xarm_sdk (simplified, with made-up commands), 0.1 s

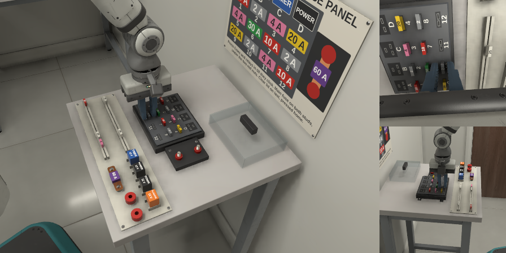R 522 -123 39, 0 0 -100, -95 33 0, 15. Camera 153 -598 626, 51 46 -73, 70 -71 5
arm.set_servo_cartesian([522.5, -122.6, 38.8, -180.0, -0.1, -109.0])
arm.set_gripper_position(119)

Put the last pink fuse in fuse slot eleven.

arm.set_servo_cartesian([519.0, -122.0, 53.5, -179.9, 0.0, -109.0])
